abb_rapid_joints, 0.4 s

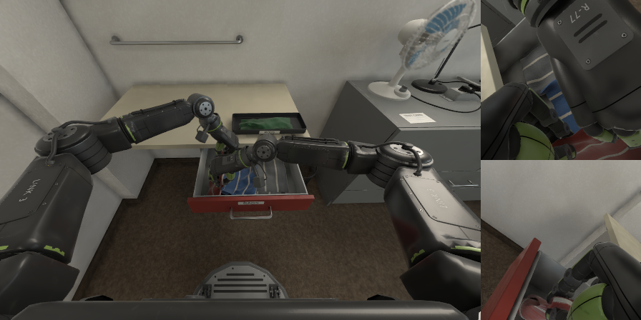R joints 77 27 -93 100 98 -34 -29, 411 79 767, 1 26 -97, -1 97 26, 0, tips 15 30 123, 21 45 124, 8 47 125, -13 47 122, -28 49 110. L joints 84 26 -88 79 98 -70 -38, 515 61 783, 0 24 -97, -2 97 24, 0, tips 14 -33 125, 22 -47 125, 2 -48 125, -13 -47 122, -28 -49 110. Torso joints 280. Base. Head 0 49. Camera 101 0 1246, 66 0 -75, 0 -100 0
T_ROB_R: MoveAbsJ [76.6,27.1,-92.8,100.1,98.4,-34.5,-29.3], vmax, fine, tool0;
T_ROB_R: g_MoveTo 0.5;
T_ROB_R: Set_thumb [14.6,30.4,123.1];
T_ROB_R: Set_index [21.0,45.1,123.8];
T_ROB_R: Set_middle [7.7,46.7,125.3];
T_ROB_R: Set_ring [-12.6,47.5,122.1];
T_ROB_R: Set_little [-28.0,49.5,109.6];
T_ROB_L: MoveAbsJ [84.0,25.5,-87.6,78.8,98.2,-69.9,-38.2], vmax, fine, tool0;
T_ROB_L: g_MoveTo 0.0;
T_ROB_L: Set_thumb [14.5,-32.5,124.9];
T_ROB_L: Set_index [21.6,-47.1,124.6];
T_ROB_L: Set_middle [2.1,-47.6,125.3];
T_ROB_L: Set_ring [-12.6,-46.8,121.8];
T_ROB_L: Set_little [-27.7,-49.3,109.6];
Set_torso [279.6];
Set_base [0.0,0.0,0.0];
Set_head [-0.1,48.7];

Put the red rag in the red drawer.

T_ROB_R: MoveAbsJ [72.4,32.1,-90.1,101.4,102.2,-34.0,-37.3], vmax, fine, tool0;
T_ROB_R: g_MoveTo 0.0;
T_ROB_R: Set_thumb [18.6,57.7,112.2];
T_ROB_R: Set_index [18.7,31.8,116.7];
T_ROB_R: Set_middle [5.0,38.7,120.4];
T_ROB_R: Set_ring [-12.6,47.7,121.6];
T_ROB_R: Set_little [-27.7,49.8,109.5];
T_ROB_L: MoveAbsJ [85.0,20.4,-90.4,75.9,96.8,-69.6,-35.4], vmax, fine, tool0;
T_ROB_L: Set_thumb [18.5,-67.0,109.8];
T_ROB_L: Set_index [19.1,-30.1,116.6];
T_ROB_L: Set_middle [4.4,-39.5,121.0];
T_ROB_L: Set_ring [-12.5,-47.2,121.8];
T_ROB_L: Set_little [-27.6,-49.7,109.5];
Set_torso [280.6];
